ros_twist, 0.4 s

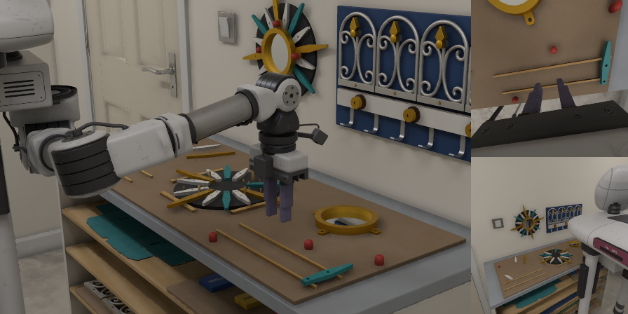R 589 -308 91, 0 1 -100, 21 -98 -1, 30. Base. Camera 9 -1400 569, 40 87 -29, 91 -42 -3

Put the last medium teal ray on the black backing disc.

twist: {linear: {x: 0.037, y: -0.235, z: -0.030}, angular: {x: 0.02, y: 0.00, z: -0.10}}
gripper: {position: 0.030}
cmd_vel: {linear: {x: 0.000, y: 0.000}, angular: {z: 0.000}}
